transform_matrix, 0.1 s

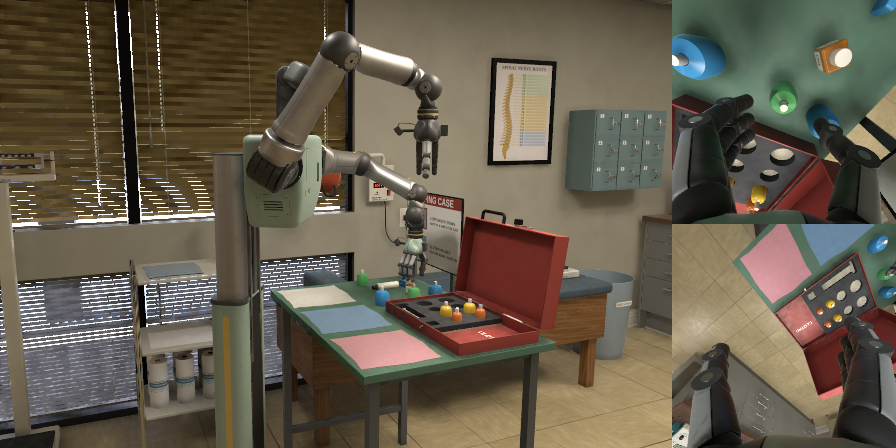R 483 -50 533, 0 0 -100, 0 100 0, 126, tips 0 -75 145, 23 74 147, 0 74 147, -23 74 147. L 442 435 105, 1 1 -100, 59 81 1, 69, tips 0 44 145, 23 -42 146, 0 -43 147, -23 -43 146. Base. Camera 503 -1680 631, -17 97 -15, 99 17 0
right matrix: -1.000 0.001 -0.003 0.483 0.001 1.000 -0.002 -0.050 0.003 -0.002 -1.000 0.533; gripper: 0.126; thumb: 0.000 -0.075 0.145; index: 0.023 0.074 0.147; middle: 0.000 0.074 0.147; ring: -0.023 0.074 0.147
left matrix: -0.810 0.586 0.005 0.442 0.586 0.810 0.014 0.435 0.004 0.014 -1.000 0.105; gripper: 0.069; thumb: 0.000 0.044 0.145; index: 0.023 -0.042 0.146; middle: 0.000 -0.043 0.147; ring: -0.023 -0.043 0.146
base: 0.000 0.000 0.000

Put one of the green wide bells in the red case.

right matrix: -1.000 0.001 -0.003 0.483 0.001 1.000 -0.001 -0.050 0.003 -0.001 -1.000 0.533
left matrix: -0.810 0.587 0.005 0.442 0.587 0.810 0.014 0.434 0.004 0.014 -1.000 0.095; gripper: 0.070; thumb: 0.000 0.045 0.145; middle: 0.000 -0.042 0.146; ring: -0.023 -0.042 0.146
